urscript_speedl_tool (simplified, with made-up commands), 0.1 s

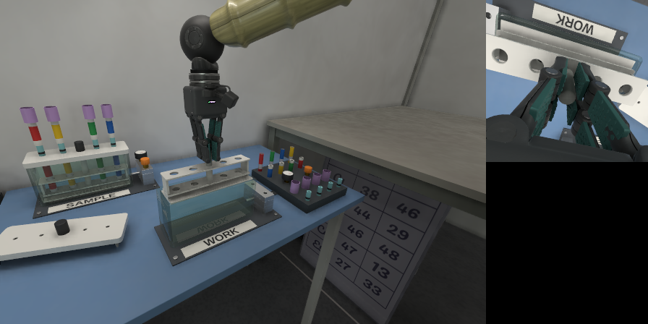R -70 190 480, 5 100 -5, -82 1 -58, 12. Camera 1244, 2 40 92, 100 -6 0

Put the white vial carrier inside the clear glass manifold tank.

speedl(in_tool([0.024, -0.009, 0.079, -0.10, -0.34, 0.00]), a=5)
rq_move(234)
